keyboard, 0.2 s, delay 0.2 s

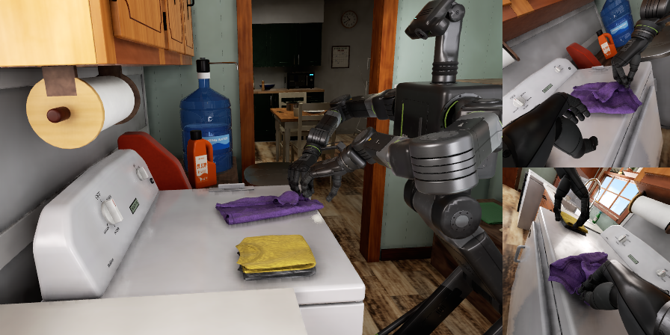R 168 426 1213, -11 96 -25, -59 -26 -76, 0, tips 14 45 124, 22 50 126, 2 49 126, -13 47 122, -28 49 110. L 190 363 1018, -11 97 23, 84 22 -50, 39, tips 15 -20 124, 21 -74 126, 4 -74 125, -13 -75 122, -27 -76 109. Base. Camera 1353, -1 26 96, 100 2 0

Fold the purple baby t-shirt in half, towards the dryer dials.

L> d5 f3 w15 k1 q1 j1
